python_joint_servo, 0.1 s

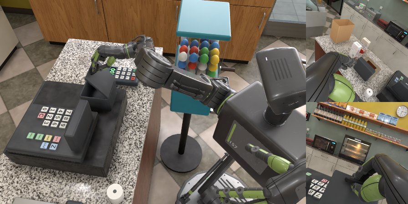R joints 131 9 93 123 136 92 80, 348 -587 296, 71 -13 -70, 54 -54 64, 0, tips 16 44 122, 23 49 124, 5 42 120, -10 41 56, -22 41 52. L joints 133 46 -59 108 102 -89 117, 337 78 534, 19 -80 -57, -95 -29 9, 96, tips 15 12 123, 21 -106 124, 4 -106 125, -13 -107 122, -28 -104 102. Torso joints 407. Camera 595 151 1019, -36 -51 -78, -81 59 0
right.servo_j([2.286, 0.151, 1.617, 2.153, 2.376, 1.598, 1.395])
right.gripper.move(0.000)
right.move_thumb(0.016, 0.044, 0.122)
right.move_index(0.023, 0.049, 0.124)
right.move_middle(0.005, 0.042, 0.120)
right.move_ring(-0.010, 0.041, 0.056)
right.move_little(-0.022, 0.041, 0.052)
left.servo_j([2.322, 0.800, -1.035, 1.892, 1.782, -1.556, 2.035])
left.gripper.move(0.096)
left.move_thumb(0.015, 0.012, 0.123)
left.move_index(0.021, -0.106, 0.124)
left.move_middle(0.004, -0.106, 0.125)
left.move_ring(-0.013, -0.107, 0.122)
left.move_little(-0.028, -0.104, 0.102)
torso.move(0.407)

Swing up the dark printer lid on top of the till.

right.servo_j([2.315, 0.102, 1.527, 2.238, 2.288, 1.664, 1.412])
right.move_thumb(0.021, 0.076, 0.104)
right.move_index(0.018, 0.030, 0.115)
right.move_middle(0.004, 0.033, 0.114)
right.move_ring(-0.010, 0.043, 0.056)
right.move_little(-0.022, 0.042, 0.051)
left.servo_j([2.321, 0.800, -1.035, 1.890, 1.781, -1.557, 2.033])
